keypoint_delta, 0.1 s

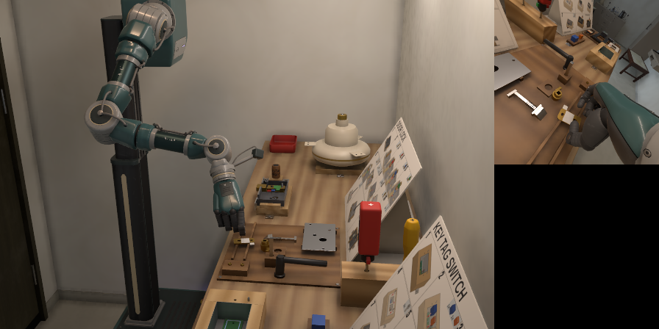R -25 655 1275, 20 98 0, 8 -1 -100, 16, tips 17 25 106, 17 69 107, 6 44 74, -10 40 66, -22 39 60. Base. Camera 693, -1 35 94, 100 2 0

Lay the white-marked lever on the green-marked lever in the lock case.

R500521500499500503499499494t500499499i500500500m500501500r499500499l500500500 B500500500
